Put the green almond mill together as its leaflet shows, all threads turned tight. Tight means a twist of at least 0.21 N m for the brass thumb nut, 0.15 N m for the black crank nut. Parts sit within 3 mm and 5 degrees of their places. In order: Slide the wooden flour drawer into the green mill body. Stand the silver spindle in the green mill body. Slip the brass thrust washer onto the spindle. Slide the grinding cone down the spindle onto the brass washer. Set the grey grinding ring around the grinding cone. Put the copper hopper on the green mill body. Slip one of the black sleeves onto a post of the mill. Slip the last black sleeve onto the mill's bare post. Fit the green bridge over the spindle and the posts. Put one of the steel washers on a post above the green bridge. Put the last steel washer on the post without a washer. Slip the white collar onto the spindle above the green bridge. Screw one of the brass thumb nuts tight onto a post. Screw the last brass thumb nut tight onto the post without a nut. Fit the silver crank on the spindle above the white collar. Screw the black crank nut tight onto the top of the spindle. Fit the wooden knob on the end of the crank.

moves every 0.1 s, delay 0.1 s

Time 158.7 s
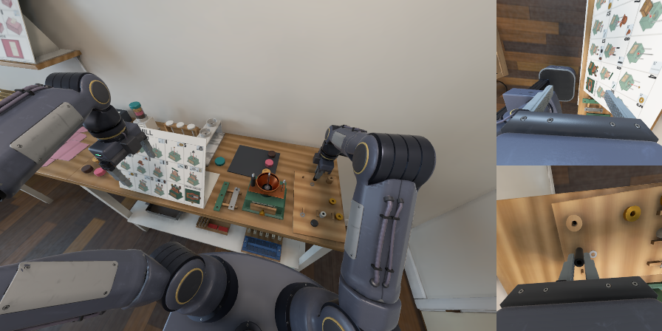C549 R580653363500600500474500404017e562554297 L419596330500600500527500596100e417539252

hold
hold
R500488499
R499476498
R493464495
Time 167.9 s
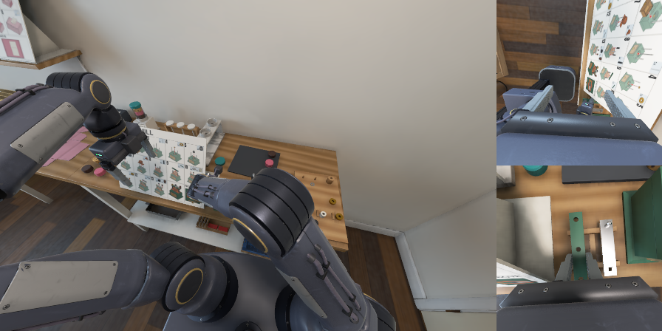C549 R471659338509593536597500475025e507553275 L420596330500600500527500596100e418539252

hold
R502489499500499500500
R504477499500498500500
R510463500501495501500
R517454500501490500500
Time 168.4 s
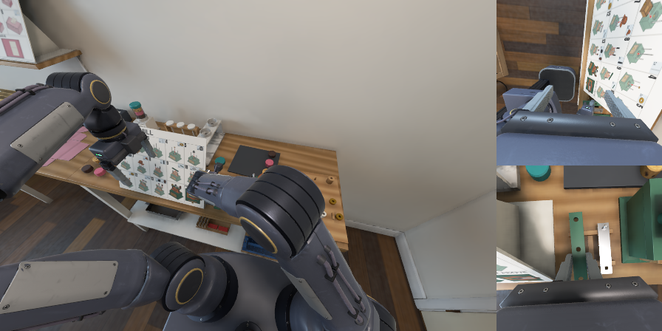C549 R472653338509593536597500477025e509551274 L420596330500600500527500596100e418539252

R526449501500483500500
R532451502500476500500
R536451502500471500500
R537452501500468500500
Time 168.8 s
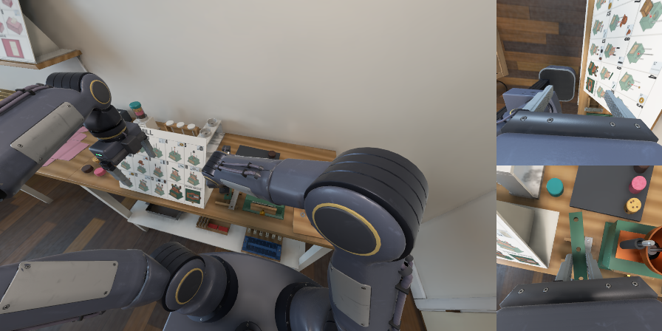C549 R483633339498593538600500505025e529539271 L420596330500600500527500596100e418539252

R539454501500464500500
R538461500500462500500
R539468500500460499500
R540475500501460500500
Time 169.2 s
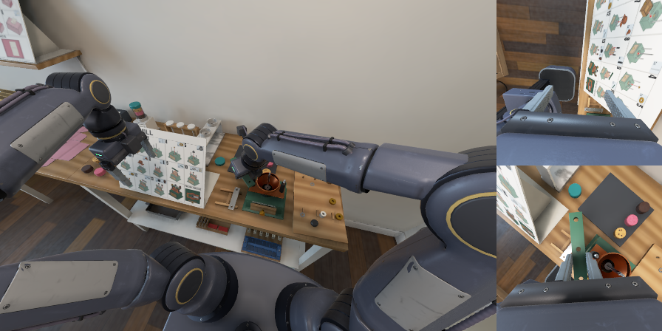C549 R498615339479593531584501555025e557534267 L419596330500600500527500596100e418539252

R543482500501460500500
R544489499500462500500
R539497499500470500500
R532503499500478500500
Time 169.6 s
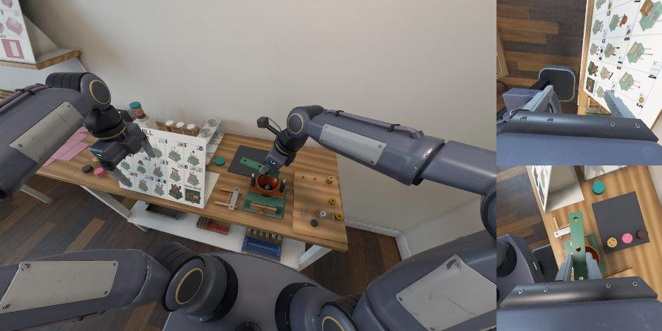C549 R516609339466593516543500590025e574536264 L419596330500600500527500596100e417539252

R520509499501487500500
R510511499501493500500
R504508499
hold
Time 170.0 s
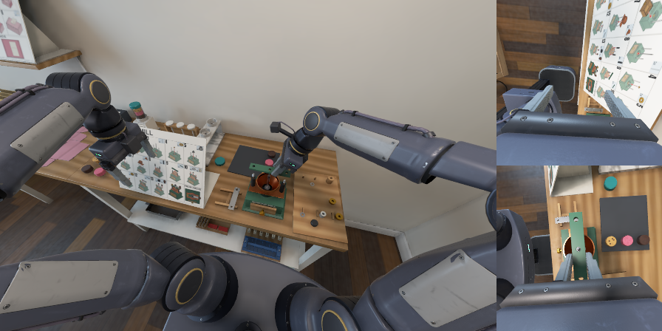C549 R523613339464593510526500596025e579538265 L419596330500600500527500596100e418539252

hold
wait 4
R500504498
R500509498499500500500
R500512499
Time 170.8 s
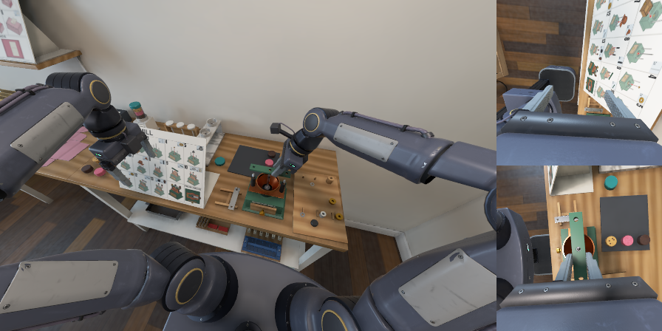C549 R523614339464593510527500596025e579538266 L419596330500600500527500596100e418539252

R500511499
R501509499
R501507499
hold
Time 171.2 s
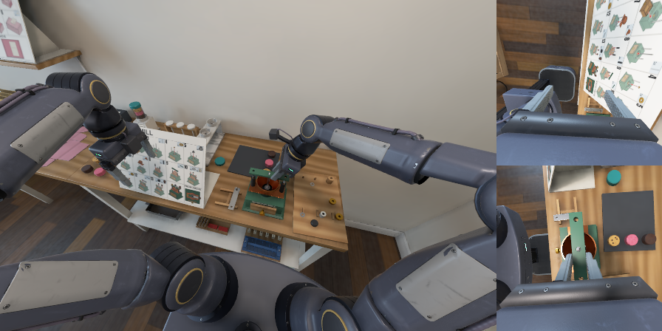C549 R523619339464593509527501596025e579539268 L419596330500600500527500596100e418539252

R501502498
R501502498
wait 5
R500499498
R500497498
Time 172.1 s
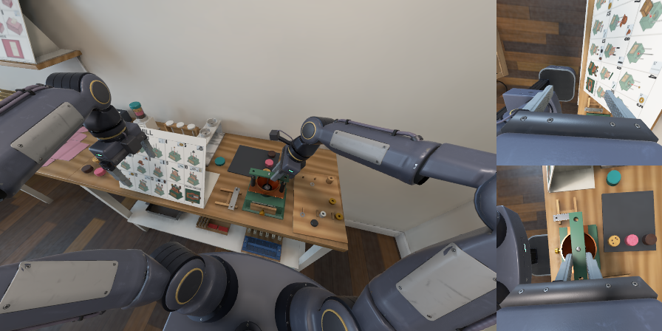C549 R523619339463592510527500596025e579539268 L419596330500600500527500596100e418539252

R500499499
R500502499
hold
R501502498
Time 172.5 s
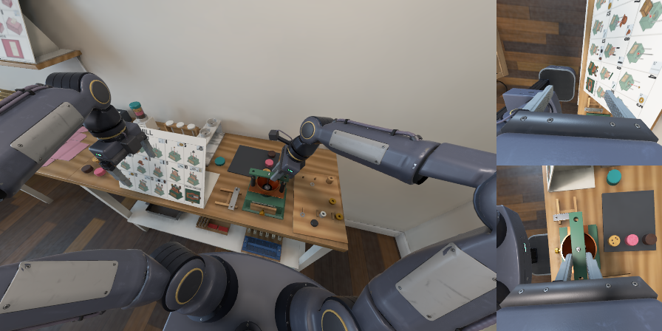C549 R523619339464593509527500596025e579539268 L419596330500600500527500596100e418539252

hold
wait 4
R501499498
R501497497
R500499498
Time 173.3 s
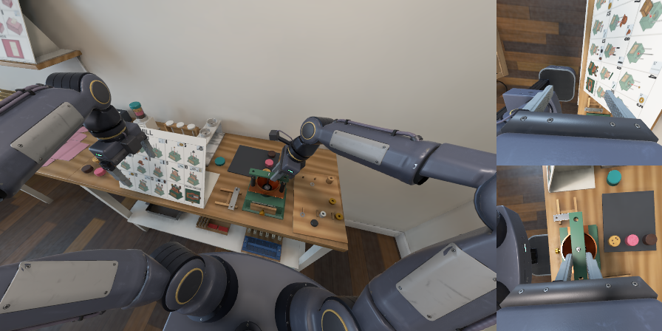C549 R523619339464593509527501596025e579539268 L419596330500600500527500596100e418539252

R500502498
hold
R501500499
hold
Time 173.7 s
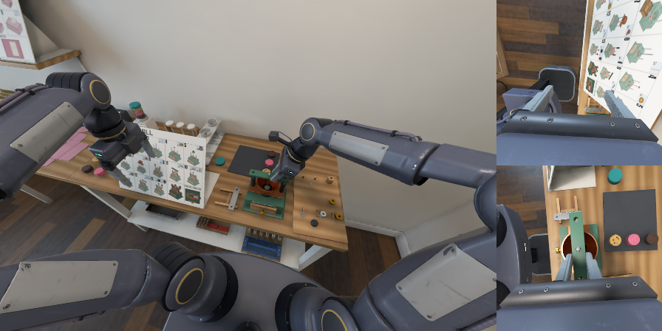C549 R523620338464593509526501596025e579539268 L419596330500600500527500596100e418539252

hold
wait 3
R500501499501500500500
R500503499
R500506498501501500500
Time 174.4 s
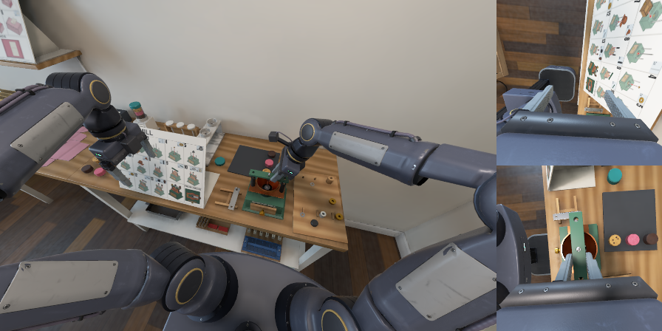C549 R523621338464593510527500596025e579539268 L419596330500600500527500596100e418539252

R500509498
R500511498
R501511499
R501507499
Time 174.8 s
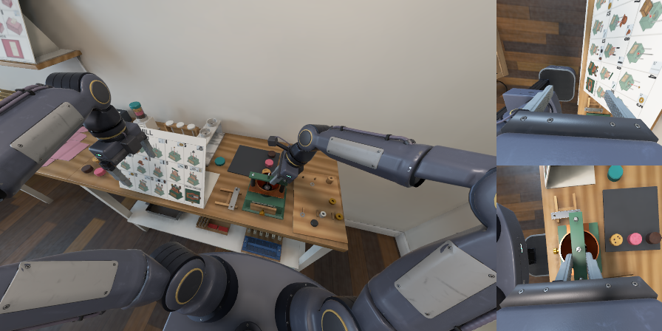C549 R523624338464593511527499596025e579540269 L419596330500600500527500596100e418539252

hold
hold
R501498499
R501489499
R500479499
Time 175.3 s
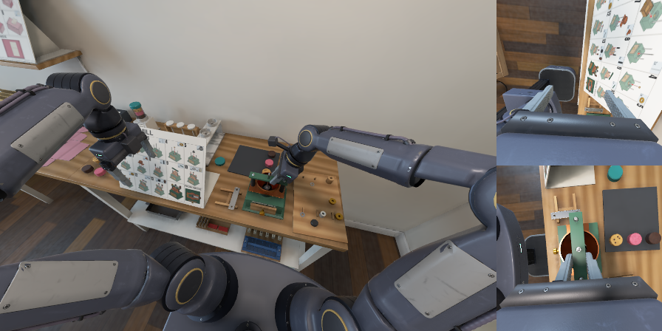C549 R523624339464593511527499596025e579540269 L419596330500600500527500596100e418539252

R500474499
R500475499
R500478499
R500486498
